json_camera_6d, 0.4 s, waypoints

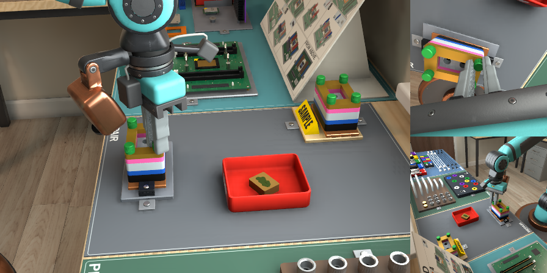R -71 7 770, 3 84 55, 55 44 -71, 13. Camera 506, -3 -84 -55
{"arm": {"position": [-0.071, 0.007, 0.770], "rotation": [0.834, -0.322, 0.447, 0.550, 0.442, -0.708], "gripper": 0.013}}

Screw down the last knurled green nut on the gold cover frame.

{"arm": {"position": [-0.071, 0.007, 0.769], "rotation": [0.281, -0.533, 0.798, 0.959, 0.130, -0.251], "gripper": 0.025}}
